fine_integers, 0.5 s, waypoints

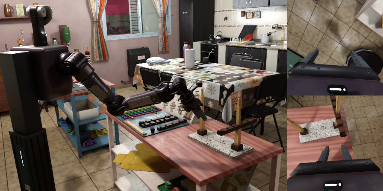R 355 -763 235, 43 -36 -83, -53 -84 9, 39. L 385 464 65, 13 8 -99, 0 -100 -8, 110. Base. Camera -852 -1253 725, 79 55 -27, 55 -83 -5
35503,-76270,23482,26954,-7377,7722,3940,38460,46435,6458,-30524,6,-1951,11000,0,0,0

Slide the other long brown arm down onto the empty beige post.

35803,-76777,22942,26991,-7394,7680,3940,38710,46019,6596,-30504,5,-1920,11000,-305,490,-46
